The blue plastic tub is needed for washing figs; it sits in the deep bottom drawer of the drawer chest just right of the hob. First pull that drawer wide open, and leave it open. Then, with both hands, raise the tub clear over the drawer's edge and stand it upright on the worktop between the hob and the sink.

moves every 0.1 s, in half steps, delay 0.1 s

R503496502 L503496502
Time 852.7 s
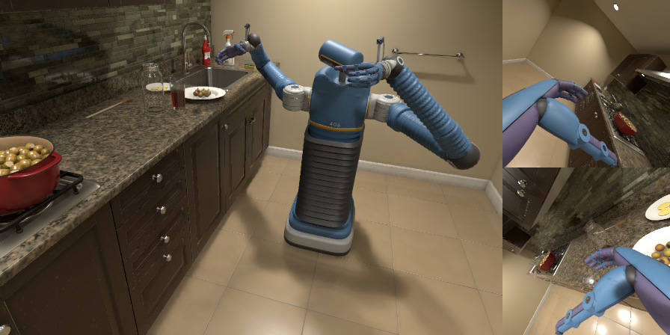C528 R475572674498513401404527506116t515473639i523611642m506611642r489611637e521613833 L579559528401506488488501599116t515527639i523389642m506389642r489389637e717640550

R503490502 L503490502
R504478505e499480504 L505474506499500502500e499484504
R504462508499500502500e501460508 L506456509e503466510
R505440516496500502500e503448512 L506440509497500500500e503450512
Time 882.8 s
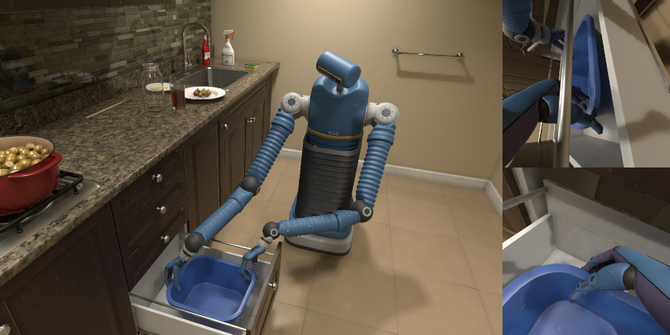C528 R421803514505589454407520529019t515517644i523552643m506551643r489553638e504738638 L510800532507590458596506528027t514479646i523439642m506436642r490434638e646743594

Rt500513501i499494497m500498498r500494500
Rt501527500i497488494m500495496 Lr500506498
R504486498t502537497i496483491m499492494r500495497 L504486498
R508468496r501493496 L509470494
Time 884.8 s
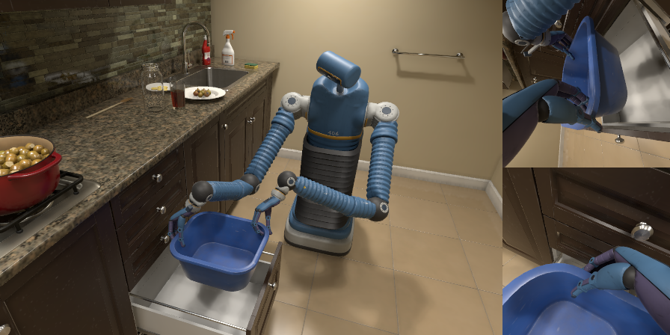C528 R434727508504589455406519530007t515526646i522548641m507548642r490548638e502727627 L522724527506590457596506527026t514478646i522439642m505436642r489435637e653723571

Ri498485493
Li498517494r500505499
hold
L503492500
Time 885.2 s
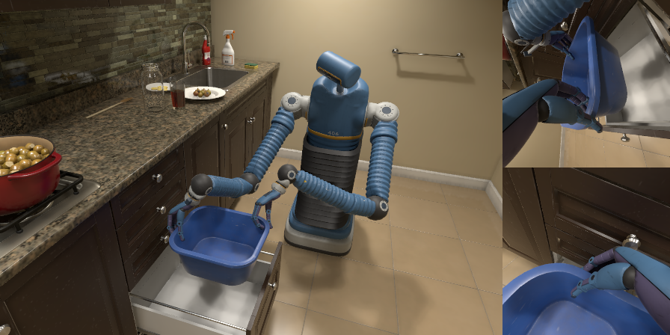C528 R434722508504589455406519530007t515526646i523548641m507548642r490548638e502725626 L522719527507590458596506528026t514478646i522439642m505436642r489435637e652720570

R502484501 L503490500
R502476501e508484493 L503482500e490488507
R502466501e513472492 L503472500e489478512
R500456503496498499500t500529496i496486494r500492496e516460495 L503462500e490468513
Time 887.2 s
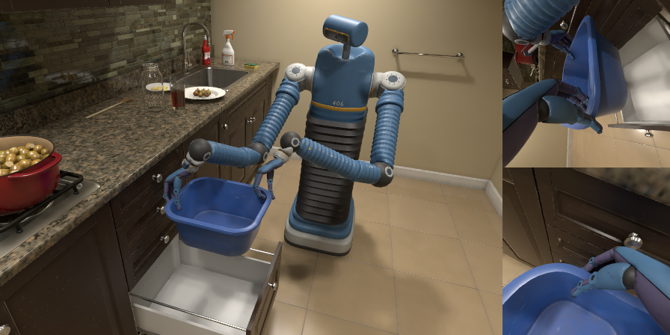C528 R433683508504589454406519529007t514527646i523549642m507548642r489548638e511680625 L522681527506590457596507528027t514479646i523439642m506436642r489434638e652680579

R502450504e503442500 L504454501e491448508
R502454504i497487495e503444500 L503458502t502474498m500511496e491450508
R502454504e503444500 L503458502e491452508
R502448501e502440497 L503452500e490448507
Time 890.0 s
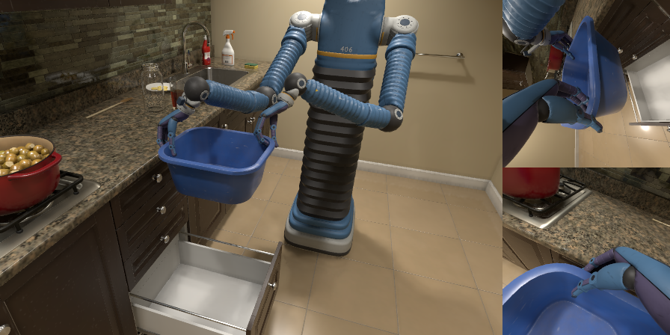C528 R433627508504589454406519529007t514527646i522549642m506548642r489548638e518610627 L522624527506590457596506528026t514478646i523438642m506436642r489434638e651617590

hold
R502486504500500497500
hold
hold
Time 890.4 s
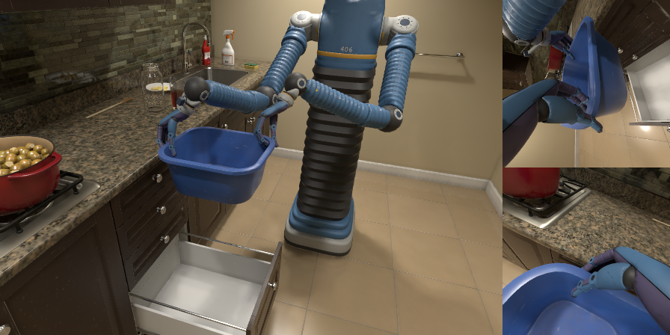C528 R433627508504589455406519530007t514527646i523549643m506548642r489548638e519610626 L522624527506590457596506528026t514478646i523438642m506436642r489434638e651618590

R503466512 L505470504502498497500t502475498i499515495m499510497r501505499
R505438521498502496500 L508444509502500497500
R505410531498504496500 L509414514501502498500
R500396540498506499500t502528496i498488495m499491496r501492496 L506400519501502498500
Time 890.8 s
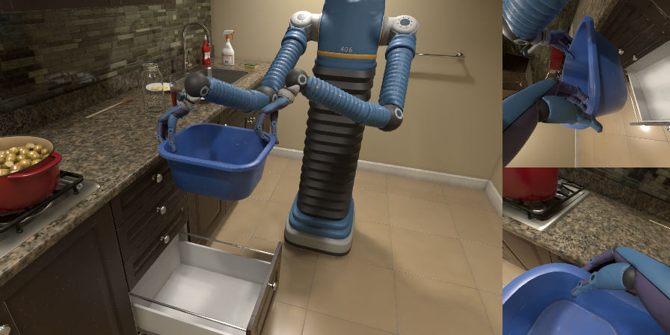C528 R434622510504589454407519531007t514527646i523549643m506549642r489548638e519610626 L522619528506590458596506527026t515477646i524438642m506435642r490434638e651616589

R476402552498506499500 L480404530500504497500
R448420563500504497500 L452424541501504496500e448440479
R425444571498506496500 L431448546502504497500e456414465
R419460572498508496500 L422462544502506497500e466394455
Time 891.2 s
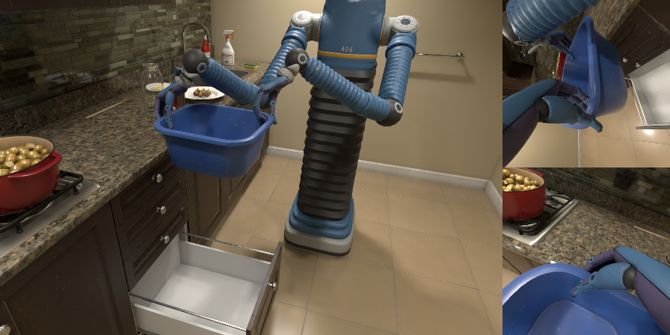C528 R429604520501589454408519535007t515527646i524550643m506549643r489548638e516608627 L518602534504590457597506522025t515477646i524438642m506435642r490434638e646608585

R418470571500508497500 L420474540501506498500e465390459
R416476570500508497500 L420480540501506498500e457388468
R415480571498508499500 L417484541501506498500e447386478
R413484570498506499500 L416488542501506498500e437386488
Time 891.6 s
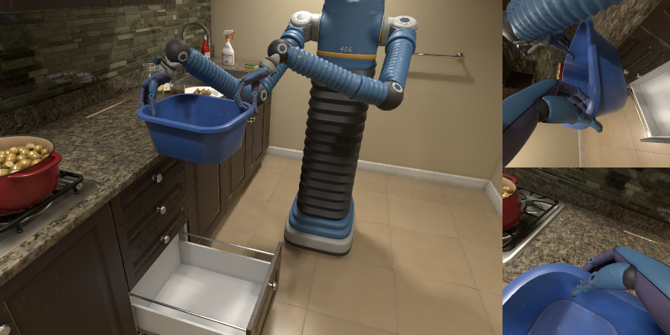C528 R410600534499589455411519541007t515527646i524550643m506549643r489549638e506606631 L501597543502590457599506516025t515477646i524438642m506435642r490434638e640587577

R410488571498506499500 L412492544501504498500e427388501
R410490568497506498500 L411492543501504498500e420392513
R410490568497506498500m499492496 L411492543503504500500e412394524
R410488568498506499500 L413492543503504500500e405414537
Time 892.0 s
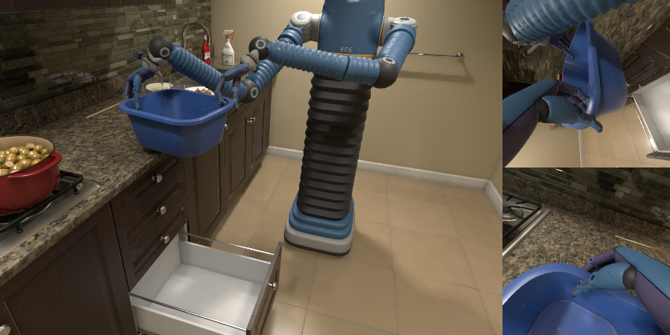C528 R391599548496589455413519546007t515527646i524550643m506549643r489549638e496605637 L482596552499590456599506510025t515477646i524438642m506435642r490434638e628564575

R412488569498506499500 L413492543501504498500e401456553
R413490567498506499500 L413496543501504498500e397488565
R418496564498506499500 L419502539501504498500
R430506555498504499500t500528496m500493497 L429510535500504497500
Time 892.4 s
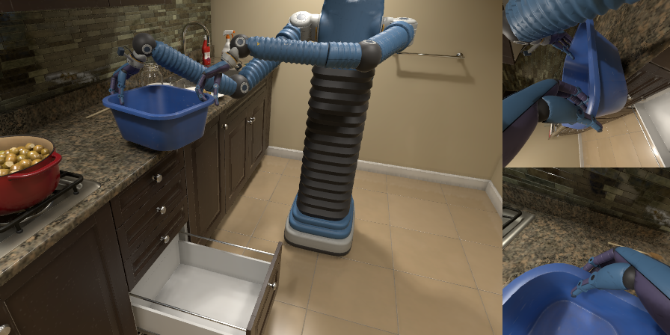C528 R372599562494589455416519550007t515527646i524550643m505549643r489549638e485600644 L462596561497590457600506505025t515477646i524438642m506435643r490434638e611552584

R455520537497502498500 L458526523
R482530517 L483536512
R501528506 L502534501
R505518504 L506526502
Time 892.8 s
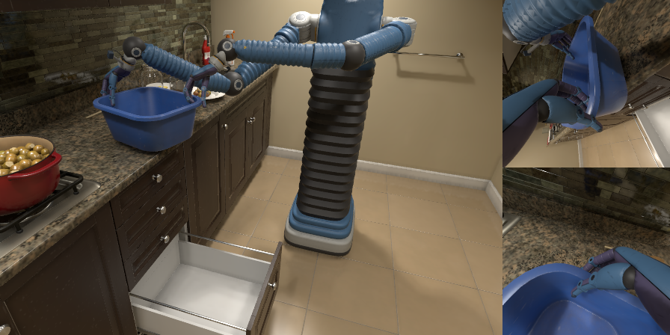C528 R361605570493589455417520552007t515527646i524550643m505549643r489549638e481599648 L451601566496590457600506502025t515477646i524438642m506435643r490434638e602555592

R504506505 L504512501
hold
hold
hold
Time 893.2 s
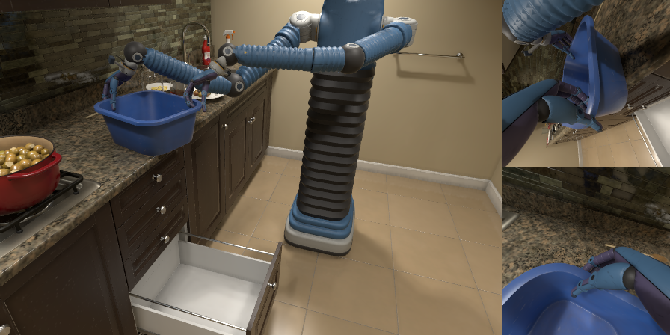C528 R361608570492589455417519552007t515527646i524550643m505549643r489548638e481601649 L451605566495590457600506502025t514477646i524438642m506435643r490434638e601557592

Lt502481499i498511497m500508498r500503499
Lt501494500i499504499m500503499r500501500
Lt500501500i500499500m500499500r500499500
hold
Lt501500500i500499500m500499500r500499500
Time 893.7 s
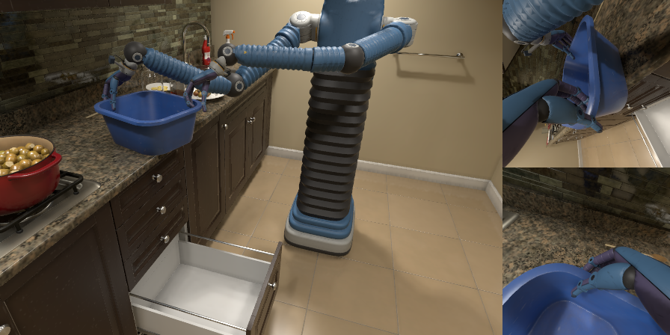C528 R361608570492589455417519552007t515527646i524550643m505549643r489548638e481601649 L451605566496590457600506503028t514479646i523437643m506435642r490433638e601557593

Lt501500500i500499500m500499500r500499500
Lt500502500i500497500m500497500r500497500
Lt500507500i500493500m500493500r500493500
Lt501510498i500490499r500494499
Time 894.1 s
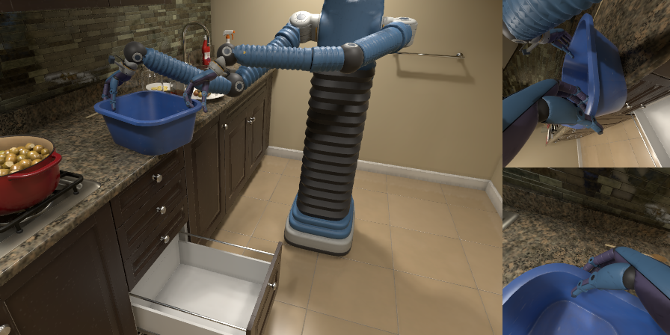C528 R361608570492589455417519553007t515527646i524550643m505549643r489548638e481601649 L451605566497590457600505503032t514481646i524435643m506432643r490431638e600557593

Li500495500m500497500r500498499
L505490504t501507498i500496500m500498500r500498500
L506470502t500505499i500496500m500496500r500496500
L510448500t500503499e492476504
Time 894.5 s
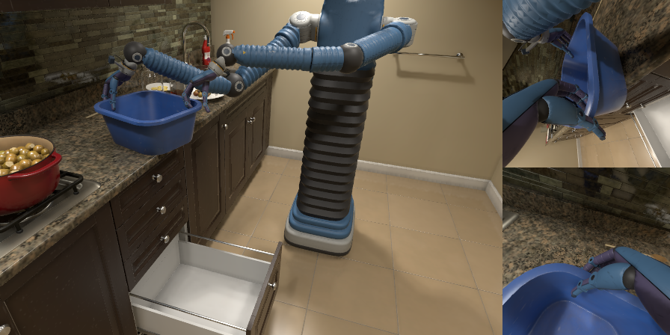C528 R361608570492589455417519552007t515527646i524550643m505549643r489548638e481601649 L451605566497590457600505504050t515491644i524427642m506427643r490426637e600557593

L524428495e506446489
L543420489e526434475
L567434480e551456461
R502494501 L587460473e570486452
